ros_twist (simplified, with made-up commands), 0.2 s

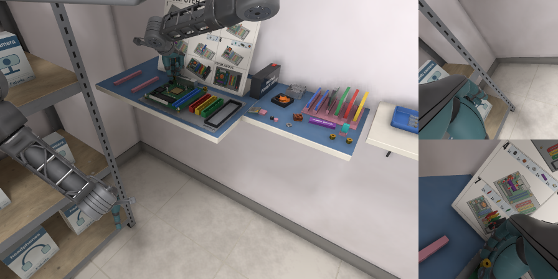R 530 14 913, 0 -1 -100, 98 -19 0, 15, tips 16 32 124, 23 60 125, 6 64 125, -10 40 64. L 75 112 632, -1 0 -100, -88 -48 1, 96, tips 15 12 123, 21 -106 124, 4 -106 125, -13 -107 122. Camera -371 -267 1364, 76 11 -64, 15 -99 0

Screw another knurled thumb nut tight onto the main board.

right_twist: {linear: {x: -0.009, y: 0.004, z: 0.001}, angular: {x: 0.02, y: -0.02, z: 1.52}}
right_gripper: {position: 0.006}
right_thumb: {thumb_x: -0.002, thumb_y: 0.011, thumb_z: 0.002}
right_index: {index_x: 0.002, index_y: -0.010, index_z: 0.002}
right_middle: {middle_x: 0.000, middle_y: -0.013, middle_z: 0.000}
right_ring: {ring_x: 0.000, ring_y: 0.000, ring_z: 0.007}
left_twist: {linear: {x: 0.000, y: 0.000, z: 0.000}, angular: {x: 0.00, y: 0.00, z: 0.00}}
left_gripper: {position: 0.096}
left_thumb: {thumb_x: 0.000, thumb_y: 0.000, thumb_z: 0.000}
left_index: {index_x: 0.000, index_y: 0.000, index_z: 0.000}
left_middle: {middle_x: 0.000, middle_y: 0.000, middle_z: 0.000}
left_ring: {ring_x: 0.000, ring_y: 0.000, ring_z: 0.000}
